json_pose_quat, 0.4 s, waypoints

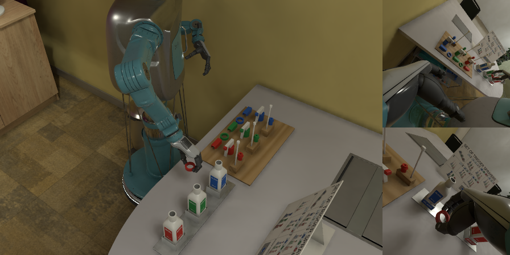R 259 -470 135, 0 0 -100, 89 -45 0, 33, tips 15 22 124, 22 69 125, 4 70 125. L 191 133 183, -32 -92 -22, -80 14 58, 96, tips 15 12 123, 21 -106 124, 4 -106 125. Base. Camera 428 -1448 1281, -12 71 -69, 99 16 -1
{"right": {"position": [0.259, -0.470, 0.135], "rotation": [0.001, 0.851, 0.525, 0.001], "gripper": 0.033, "thumb": [0.015, 0.022, 0.124], "index": [0.022, 0.069, 0.125], "middle": [0.004, 0.070, 0.125]}, "left": {"position": [0.191, 0.133, 0.183], "rotation": [0.596, 0.629, -0.464, 0.185], "gripper": 0.096, "thumb": [0.015, 0.012, 0.123], "index": [0.021, -0.106, 0.124], "middle": [0.004, -0.106, 0.125]}, "base": [0.000, 0.000, 0.000]}

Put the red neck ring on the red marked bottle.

{"right": {"position": [0.232, -0.612, 0.191], "rotation": [0.001, 0.852, 0.523, 0.000], "gripper": 0.018, "thumb": [0.016, 0.032, 0.122], "index": [0.021, 0.061, 0.124], "middle": [0.004, 0.066, 0.124]}, "left": {"position": [0.191, 0.132, 0.183]}}
